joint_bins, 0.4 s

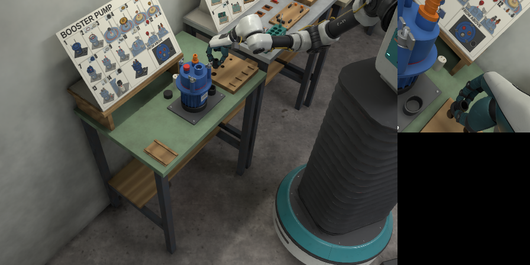R joints 9 34 109 5 -84 50, 470 -455 886, 7 -4 -100, 73 -68 8, 11, tips 16 33 124, 24 60 125, 6 59 125, -10 42 56, -22 41 51. Torso joints 333. Base. Camera 933 649 1898, -21 -60 -77, -94 33 0

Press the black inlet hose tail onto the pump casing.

156 99 165 97 82 106 0 128 128 128 128 128 128 128 128 128 128 128 128 128 128 128 128 128 128 128
